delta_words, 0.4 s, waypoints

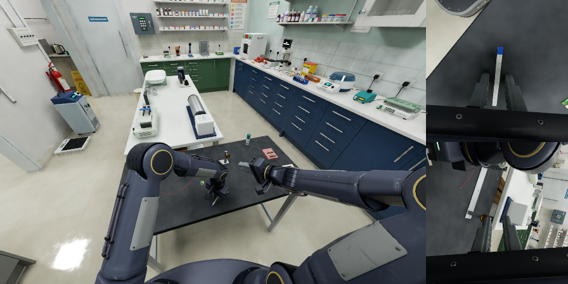R 133 498 425, -60 46 65, -46 -87 19, 16. L 21 707 390, 0 100 0, -82 0 57, 22. Base. Camera 1540, 0 64 77, 100 0 0

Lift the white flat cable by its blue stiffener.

L right 1 tipnear 1 close 22 B500500500
